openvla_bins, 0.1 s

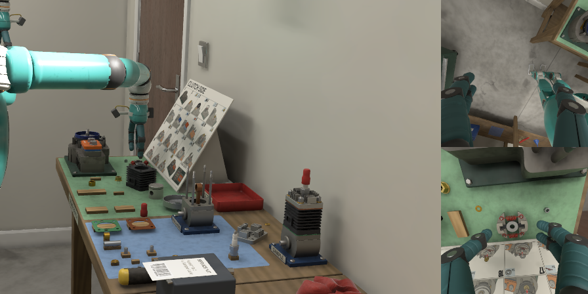R -258 8 2060, -5 97 25, -29 -25 92, 75, tips 0 -47 145, 12 45 147, -12 45 147. L -714 -292 2152, -6 97 22, 63 21 -75, 126, tips 0 75 145, 12 -74 147, -12 -74 147. Base. Camera 544, 6 -97 -22

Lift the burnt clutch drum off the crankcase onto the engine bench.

114 117 128 127 141 131 176 128 127 128 128 129 128 128 129 128 128 128 128 128 128 128 255 128 128 128 128 128 128 128 128 128 128 128 128
